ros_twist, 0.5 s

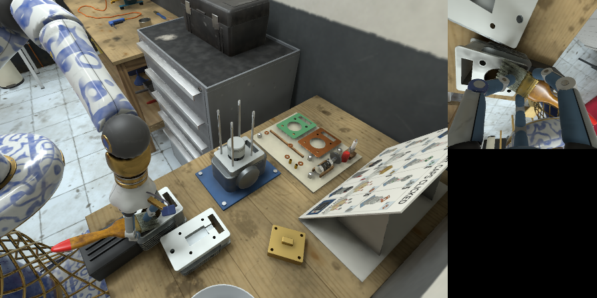R 344 -312 106, -24 3 -97, -97 5 24, 41, tips 0 -22 145, 30 11 149, -30 11 149. Base. Camera 384 -653 622, 35 58 -73, 83 -56 -4

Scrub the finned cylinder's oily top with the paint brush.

twist: {linear: {x: 0.058, y: 0.000, z: 0.022}, angular: {x: 0.00, y: 0.00, z: 0.00}}
gripper: {position: 0.019}
thumb: {thumb_x: 0.000, thumb_y: -0.043, thumb_z: 0.009}
index: {index_x: 0.000, index_y: 0.000, index_z: 0.000}
middle: {middle_x: 0.000, middle_y: 0.000, middle_z: 0.000}
cmd_vel: {linear: {x: 0.000, y: 0.000}, angular: {z: 0.000}}
